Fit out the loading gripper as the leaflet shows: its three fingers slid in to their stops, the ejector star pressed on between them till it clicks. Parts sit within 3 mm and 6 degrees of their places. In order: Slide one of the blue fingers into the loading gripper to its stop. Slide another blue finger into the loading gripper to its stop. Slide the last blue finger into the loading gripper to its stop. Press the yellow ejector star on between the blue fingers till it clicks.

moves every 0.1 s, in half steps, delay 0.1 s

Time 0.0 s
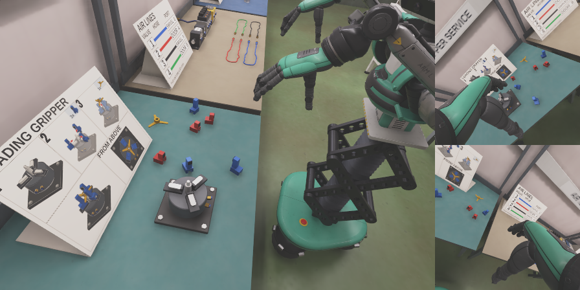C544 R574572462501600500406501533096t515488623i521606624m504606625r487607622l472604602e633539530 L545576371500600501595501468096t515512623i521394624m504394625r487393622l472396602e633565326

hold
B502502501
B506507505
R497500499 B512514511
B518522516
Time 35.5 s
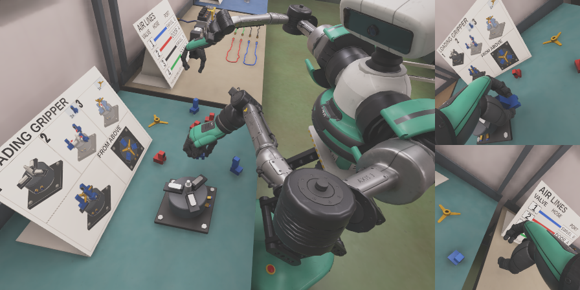C544 R485622482500600500405500532041t515519624i524575625m506575625r490540566l479539560e584574515 L499636376500600500600500504020t515471624i524436625m506436625r490458556l478458551e539574296

L517482472500536500500
L517484472499536498500
L517484472499538498500e545490450
L517482472500538500500e549488451
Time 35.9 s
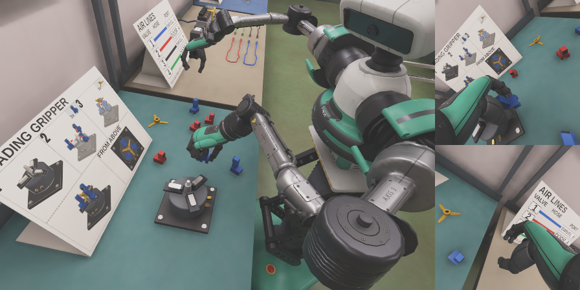C544 R485622482500600500405500532041t515519624i524575625m506575625r490540566l479539560e584574515 L503632371500600500597500476020t515471624i524436625m506436625r490458556l478458551e548573284

L516484470499538498500
L512486471499536498500
L504502471500532500500
L492514473500528500500
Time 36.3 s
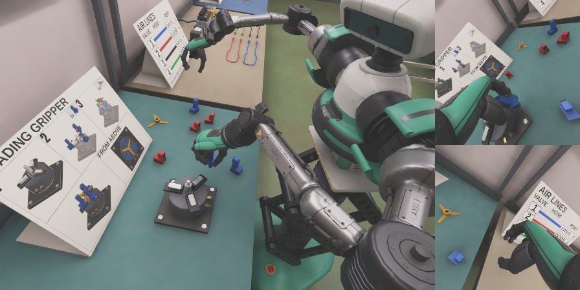C544 R485622482500600500405500532041t515519624i524575625m506575625r490540566l479539560e584574515 L506629365500600500588500453020t515471624i524436625m506436625r490458556l478458551e558571275

L487518477499520498500
L487514484500512500500
L493508492500508500500
hold
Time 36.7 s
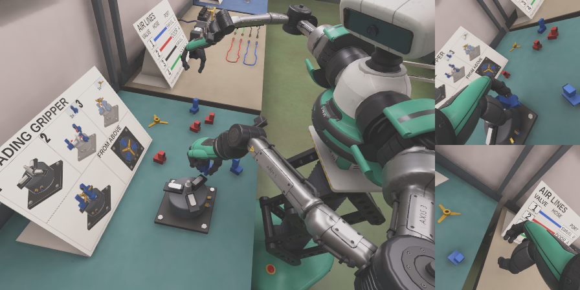C544 R485622482500600500405500532041t515519624i524575625m506575625r490540566l479539560e584574515 L503632360500600500579500439020t515471624i524436625m506436625r490458556l478458551e563573272

L499500498
Lt503475491r500499500
hold
hold
L502502499
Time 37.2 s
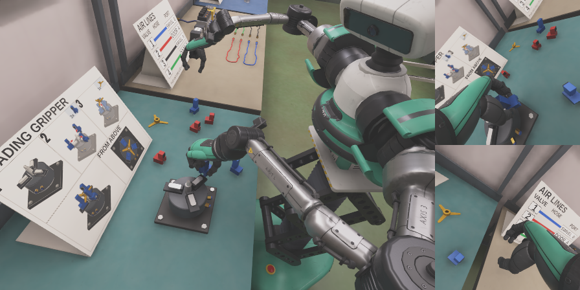C544 R485622482500600500405500532041t515519624i524575625m506575625r490540566l479539560e584574515 L503633360500600500579500438020t515471624i524436625m506436625r490457556l478458551e563574272

L504506499
L503508497501498502500
L502510495
L502510495
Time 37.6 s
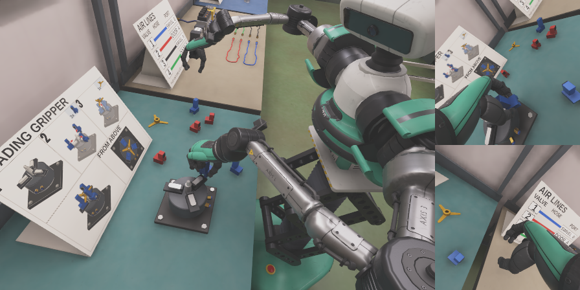C544 R485622482500600500405500532041t515519624i524575625m506575625r490540566l479539560e584574515 L503634360500600500579500438020t516471624i524436625m506436625r490457556l478458551e563574272

L500506494
L496504491498498501500
L494504490
L493504488
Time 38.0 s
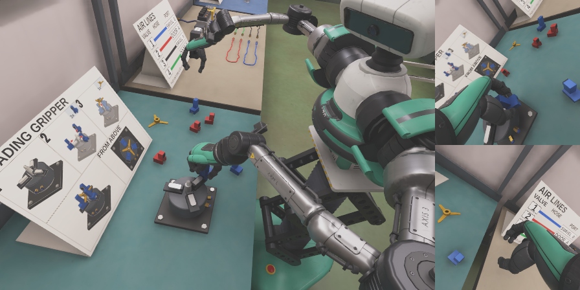C544 R485622482500600500405500532041t515519624i524575625m506575625r490540566l479539560e584574515 L503635359499600500579501439020t516471624i524436625m506436625r490457556l478458551e564575271

L493504488
L491504488
L490504487
L493504488
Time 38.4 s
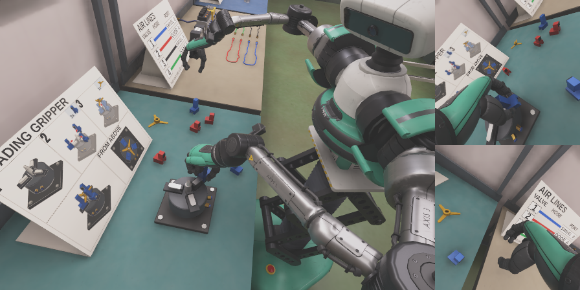C544 R485622482500600500405500532041t515519624i524575625m506575625r490540566l479539560e584574515 L502635357499600500580501440020t516471624i524436625m506436625r490457556l478458551e565575271

L494504490
L493504488
L492504486
L491504488
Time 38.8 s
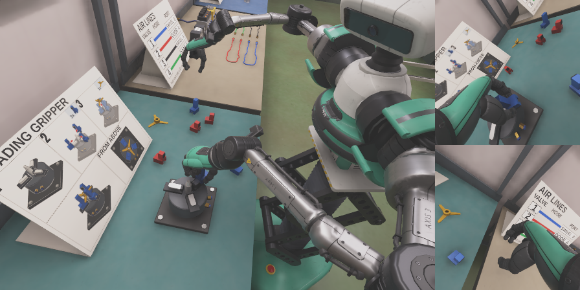C544 R485622482500600500405500532041t515519624i524575625m506575625r490540566l479539560e584574515 L500635355498600500580501440020t516471624i524436625m506436625r490457556l478458551e566575270

L493504488
L493504488
L493504488
L493504488
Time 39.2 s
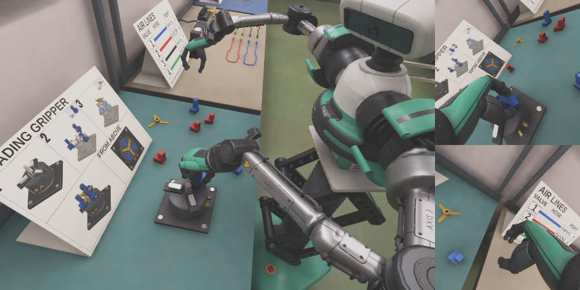C544 R485622482500600500405500532041t515519624i524575625m506575625r490540566l479539560e584574515 L499635353498600500580501440020t516471624i524436625m506436625r490457556l478458551e566575270

L494504490
hold
L498504494
hold
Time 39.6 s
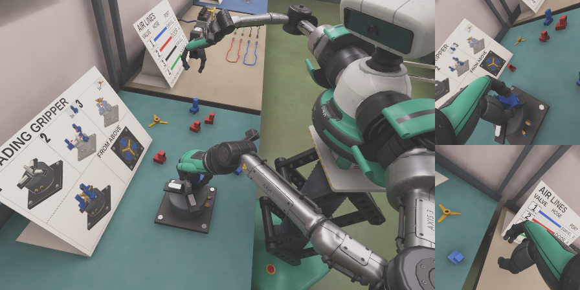C544 R485622482500600500405500532041t515519624i524575625m506575625r490540566l479539560e584574515 L497635352498600500580501440020t516471624i524436625m507436625r490457556l478458551e567575269

hold
R502514482500506500500 L499502496t501484495i498509497m499509496
R506530465500512500500 Lt500496499i500502499m500502499
R508544450500516500500 L499500496t500501500i500499500m500499500
R509548441500518500500 L500496496t500501500i500499500m500499500
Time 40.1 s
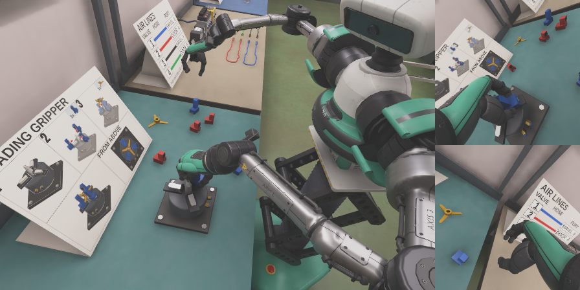C544 R486625479500600500407500536041t515519624i524575625m506575625r490540566l479539560e582575514 L497635352498600500580501440021t516472624i524436625m506435625r490457556l478458551e567575269

R510550442500518500500 L500486496t500502500i500498500m500498500
R510546449500516500500 L499474498t500502500i500498500m500498500
R508534460500514500500 L500458500500494500500t500506500i500494500m500494500r500501502l500501501e502482499
R506524472500510500500e471498488 L502444499501488497500t499507500i499492500m500492500r500500504l501503503e503476501
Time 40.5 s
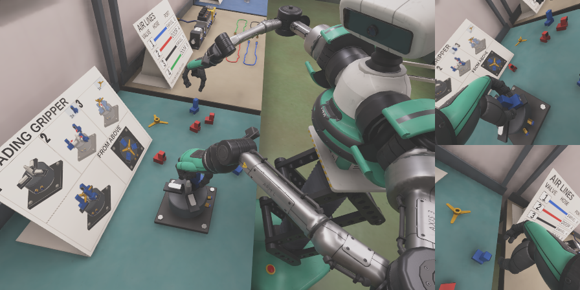C544 R487635467500600500412500548041t515519624i524575625m506575625r490540566l479539560e574576511 L497632351499600500580501440027t516474624i525433625m507432626r490457556l478458551e567574269

R504514483 L497428488499482498500t499506500i499494500m500494500r500501504l501502506
R502504493500502500500 L494416474499476498500r500503504l500500504
R501502497 L490416457499474498500r500503504l500500503
L486418441500474500500r500501505l500500502
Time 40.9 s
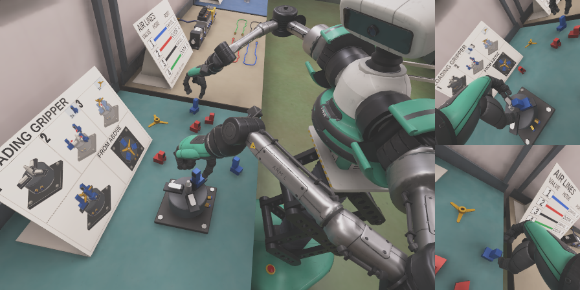C544 R488639463500600500415500552041t515519624i524575625m506575625r490540566l479539560e570576510 L497618348500600500587500451041t516481624i524425625m507425626r490459561l478460556e569570269

L483422434500474500500
L483422434500476500500r500500502l500500502
R500500500 L483422436500476500500r500500501
L483422436499474498500e511476500
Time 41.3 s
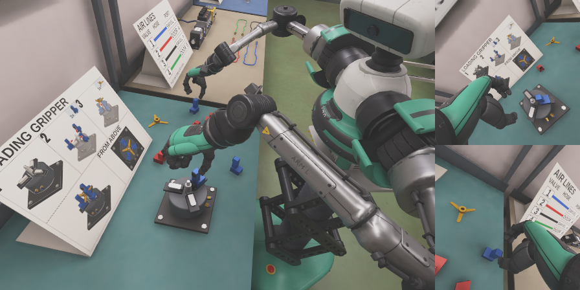C544 R488639463500600500415500552041t515519624i524575625m506575625r490540566l479539560e570576510 L493600335500600500595501468041t515481624i524425625m507425626r490460565l478460558e574567267

L483424436499474498500l501501501e505476502
L484424438498474501500
L486430441498476501500
L486438448500480500500
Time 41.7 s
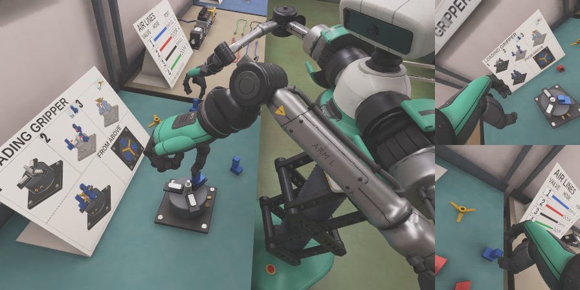C544 R488639463500600500415500552041t515519624i524575625m506575625r490540566l479539560e570576510 L489584321500600500599500487041t515481624i524425625m507425626r490460566l479461560e575563267

L490448457500484500500
L492462469498488501500
L496478484498492501500
hold
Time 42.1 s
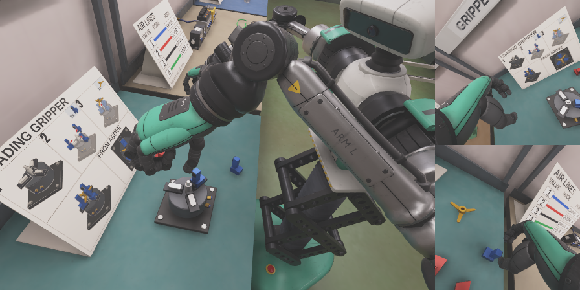C544 R488639463500600500415500552041t515519624i524575625m506575625r490540566l479539560e569576510 L487573311500600500600500499041t515481624i524425625m507425626r490460566l479461560e574560268

hold
hold
hold
R502506488500498500500
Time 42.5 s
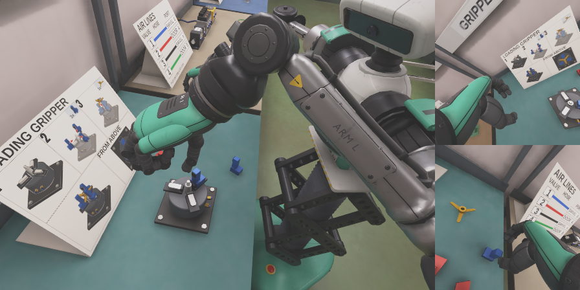C544 R488639463500600500415500552041t515519624i524575625m506575625r490540566l479539560e569576510 L487572311500600500600500501041t515481624i524425625m507425626r490460566l479461560e574560268

R505518479500496500500
R504540483
R502556495
R500558500
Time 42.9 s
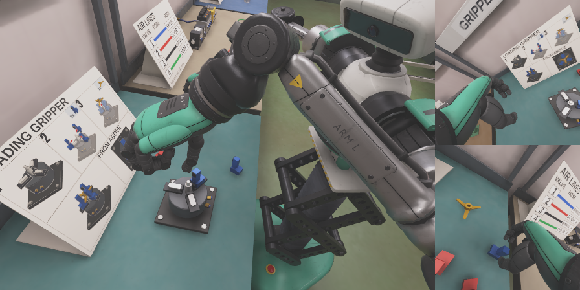C544 R489643460500600500414500551041t515519624i524575625m506575625r490540566l479539560e568577509 L487572311500600500600500501041t515481624i524425625m507425626r490460566l479461560e574560268

R500548500
R500532500
R500520500
R502510499
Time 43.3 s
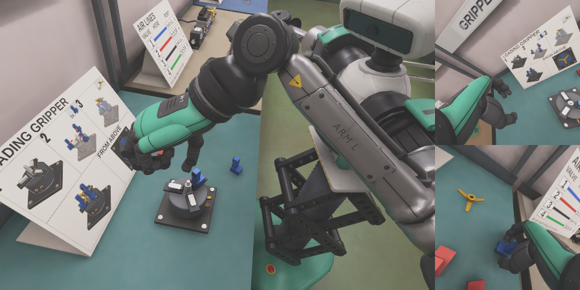C544 R489654460500600500414500551041t515519624i524575625m506575625r490540566l479539560e566580508 L487572311500600500600500501041t515481624i524425625m507425626r490460566l479461560e574560268

hold
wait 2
R500498500t500503500i500498500m500497500
Rt500505500i500496500m500495500
Rt500505500i500496500m500495500
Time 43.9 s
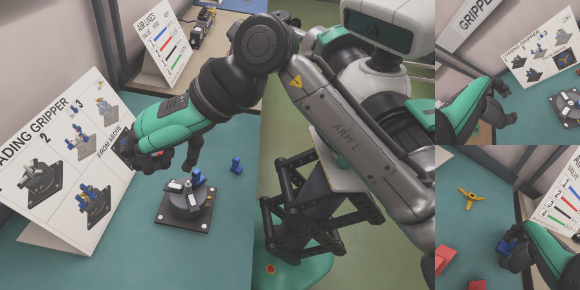C544 R489655460500600500414500551038t515521624i524574625m506573625r490540566l479539560e566580507 L487572311500600500600500501041t515481624i524425625m507425626r490460566l479461560e574560268

Rt500504500i500496500m500495500
R500500500t500504500i500496500m500495500
Rt500504500i500496500m500495500
Rt500504500i500496500m500495500
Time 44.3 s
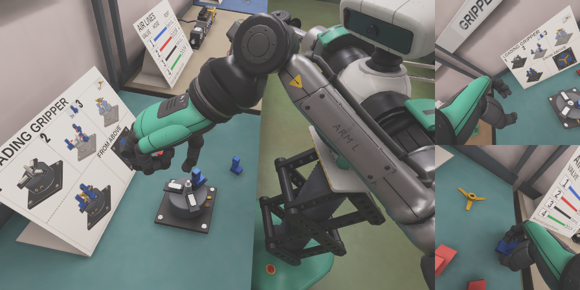C544 R489655460500600500414500551027t515526624i524568625m506567625r490540566l479539560e566580507 L487572311500600500600500501041t515481624i524425625m507425626r490460566l479461560e574560268

Rt500499500i500496500m500495500
Ri500496500m500500499
R501496497t500503499i499500500m500499499
R501478491500492500500t501514497i499497499m500495498r500500498l500500499
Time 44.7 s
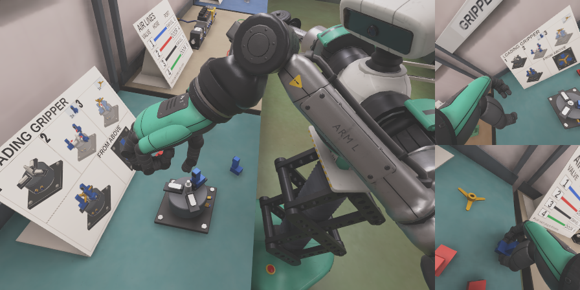C544 R489655460500600500414500551024t515525625i524564625m506565625r490540566l479539560e566580507 L487572311500600500600500501041t515481624i524425625m507425626r490460566l479461560e574560268

R502456478500484500500t502523494i499493498m499490497r500500497l500500497
R506448450500482500500t502526491i499488496m499487495r500500497
R506448422500482500500m499486494r500500497l501500497e469478482
R507448407500480500500i499487496r500500497
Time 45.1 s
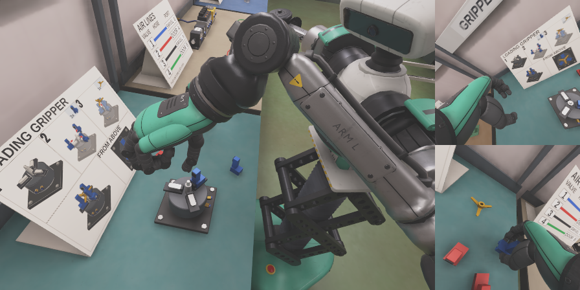C544 R490646452500600500409500541020t516529624i523565625m506564625r490540563l479540557e566578508 L487572311500600500600500501041t515481624i524425625m507425626r490460566l479461560e574560268

R508448405500480500500r500500497l500500498
R508450405499480498500r500500497l500500498
R508448405499478498500
R508448406500478500500r500501497l500501498
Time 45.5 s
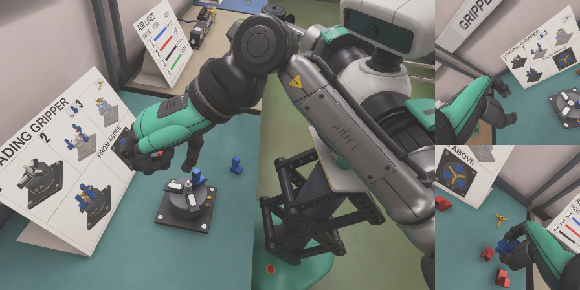C544 R491635432500600500404500527020t516529624i524565625m506564625r490540560l479540554e556574501 L487572311500600500600500501041t515481624i524425625m507425626r490460566l479461560e574560268

R508448406500480500500e456470455
R508448405500480500500
R508448405500480500500r499501499l500501498
R508448406498480501500
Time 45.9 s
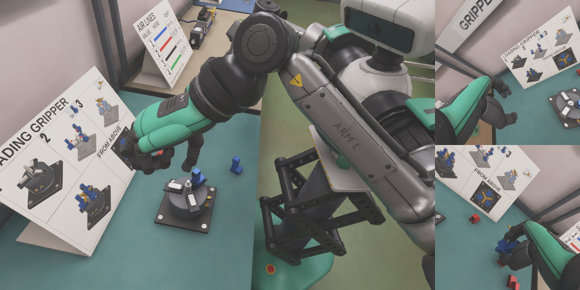C544 R492624411500600501401500511020t516529624i524565625m506564625r490541557l479541552e546568491 L487572311500600500600500501041t515481624i524425625m507425626r490460566l479461560e574559268

R508448406498480501500
R508450405500480500500r500502499
R510454404500480500500
R510466399498480501500
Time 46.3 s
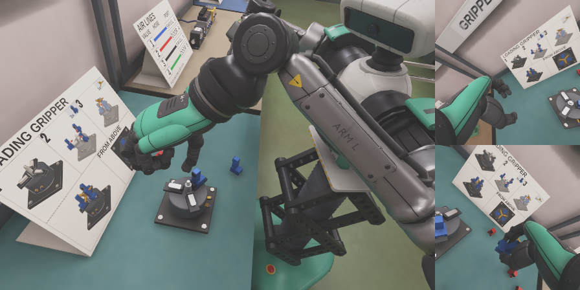C544 R494613391500600501400500496020t516529624i524565625m506564625r490543556l478541551e538563477 L487572311500600500600500501041t515481624i524425625m507425626r490460566l479461560e574559268

R508482396498482501500
R508502396500484500500
R509518398500486500500
R509526398498486501500
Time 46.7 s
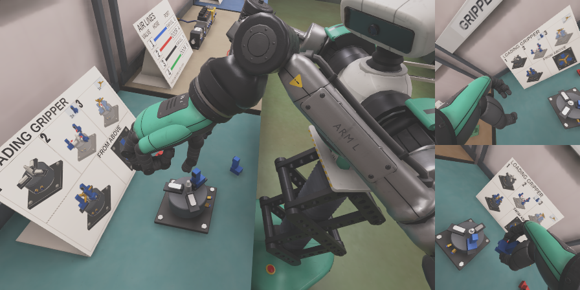C544 R495611368500600501401500483020t516529624i524565625m506564625r490543556l478541551e532561459 L487572311500600500600500501041t515481624i524425625m507425626r490460566l479461560e574559268

R507530398498488501500
R507530398498488501500
R507528398498488501500e500532412
R508532400498488501500e505542414
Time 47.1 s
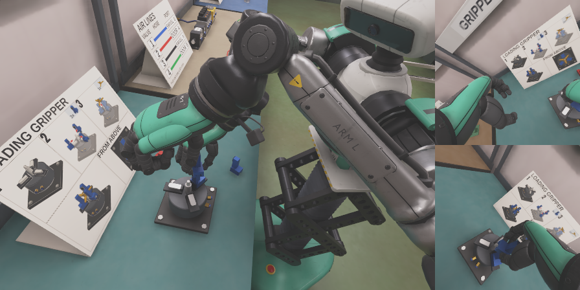C544 R497617346501600501403501474020t516529624i524565625m506564625r490543556l478541551e530564440 L487572311500600500600500501041t515481624i524425625m507425626r490460566l479461560e574559268

R507536407499488503500e511538418
R501548442499490503500e509538451
R498560477e502554484
R494552502498498501500e498546501 L501498502
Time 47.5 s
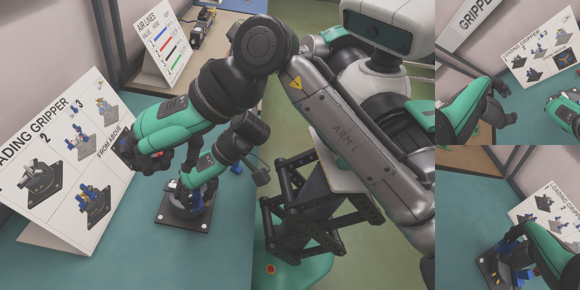C544 R498627330501600501406501466020t516529624i524565625m506564625r490543556l478541551e532573423 L487572310500600500600500501041t515481624i524425625m507425626r490460566l479461560e574560268

R497538508498498501500
R496520506
R499508503
R501502502t501524492m499485494
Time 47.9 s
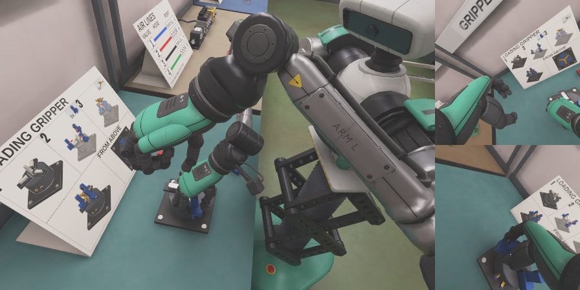C544 R497634331500600500406500465020t516529624i524565625m506564625r490543556l478541551e531579424 L487572311500600500600500501041t515481624i524425625m507425626r490460566l479461560e574560268

hold
hold
hold
hold
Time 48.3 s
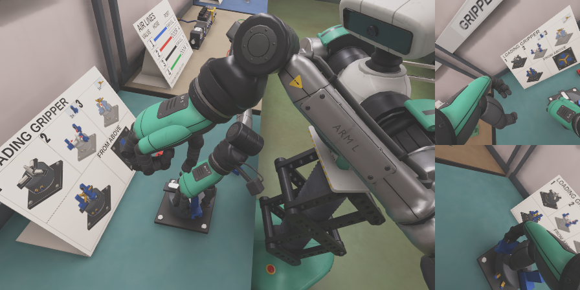C544 R497634331500600500406500465020t515528624i524564625m506563625r490543556l478541551e531579424 L487572311500600500600500501041t515481624i524425625m507425626r490460566l479461560e574560268

hold
hold
R501498502
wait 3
R502502499
R503506497504498500500
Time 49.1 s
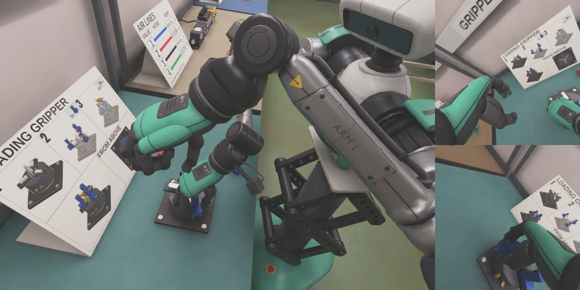C544 R497634331500600500406500465020t515528624i524564625m506563625r490543556l478541551e531579424 L487572311500600500600500501041t515481624i524425625m507425626r490460566l479461560e574560268

R503508497507498502500e504510488
R505508496505498502500e503514492
R502506499503498501500e502512499
R498504507e499510503
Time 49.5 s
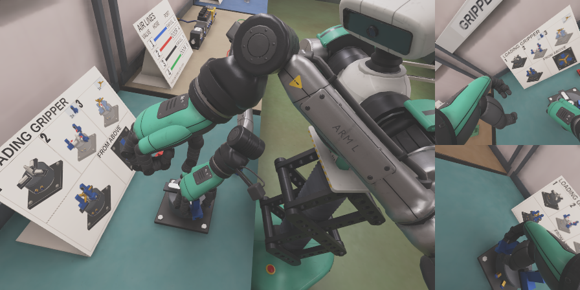C544 R498635330499600503407500464020t515528624i524564625m506563625r490543556l478541551e532581423 L487572311500600500600500501041t515481624i524425625m507425626r490460566l479461560e574560268

R497504510502500499500e498512507
R496504512
R494504513
R493504516
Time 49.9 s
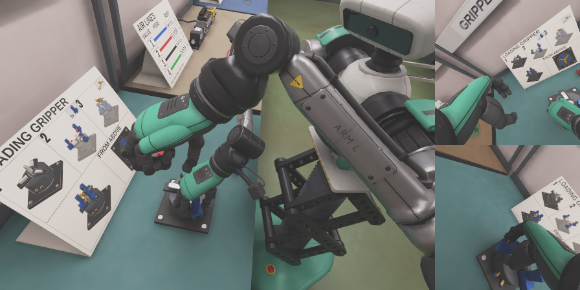C544 R497635332499600504407501464020t515528624i524564625m506563625r490543556l478541551e531583424 L487572310500600500600500501041t515481624i524425625m507425626r490460566l479461560e574560268

R495502515
R495504515
R496504512
R496502512
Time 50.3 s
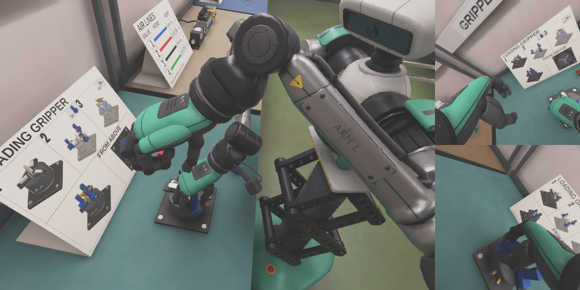C544 R496635334499600504407501464020t515528624i524564625m506563625r490543556l478541551e531583426 L487572311500600500600500501041t515481624i524425625m507425626r490460566l479461560e574560268

R496502512
R495504515
R495502515
R495502515t500526491i498489496
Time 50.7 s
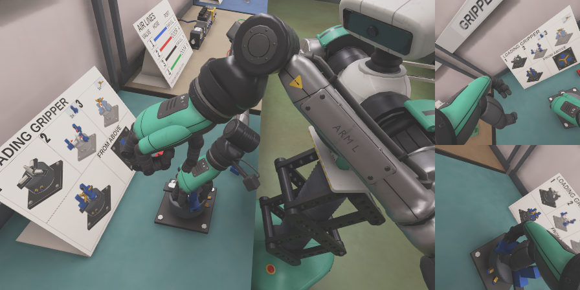C544 R495635336499600504407501464020t515528624i524564625m506563625r490543556l478541551e530582428 L487572310500600500600500501041t515481624i524425625m507425626r490460566l479461560e574560268

R496502512
R496502512
R496502512
hold
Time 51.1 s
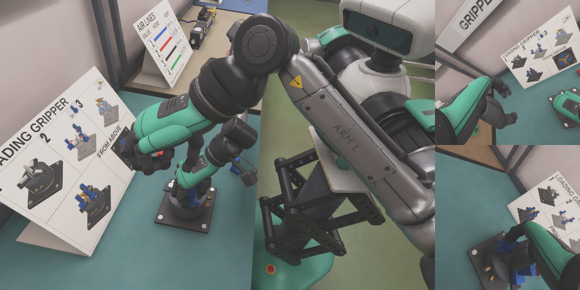C544 R495635339499600504407501464020t514528624i524564625m506563625r490543556l478541551e530582430 L487572311500600500600500501041t515481624i524425625m507425626r490460566l479461560e574560268

hold
hold
Rt501517495i499492498m500491496 L502502506
Rt500504499i500498499m500498499 L503504507500498500500
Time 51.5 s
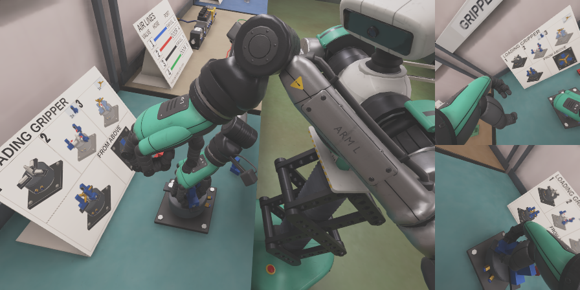C544 R495635339499600504407501463020t515528624i524564625m506563625r490543556l478541551e530582431 L487572310500600500600500501041t515481624i524425625m507425626r490460566l479461560e574560268

R497498508t500499500i500501500m500501500 L504506509
R498496507t499499500i500501500 L504506509499498498500
R498486505t499498500i500502500m500501500 L504506509500496500500
R500474500t499498500i500502500m500502500 L506506509500496500500
